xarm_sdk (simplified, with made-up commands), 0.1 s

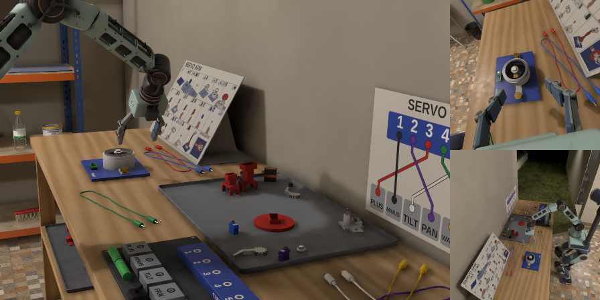R 551 302 128, -6 60 -80, 100 9 -1, 98. Base. Camera 95 -1373 540, 39 88 -25, 91 -40 1
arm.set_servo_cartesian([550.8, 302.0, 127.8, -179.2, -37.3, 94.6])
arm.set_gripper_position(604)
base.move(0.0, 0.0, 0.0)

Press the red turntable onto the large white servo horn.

arm.set_servo_cartesian([573.4, 243.9, 131.8, -179.3, -31.3, 102.1])
arm.set_gripper_position(524)
base.move(-0.1, 0.0, 0.0)
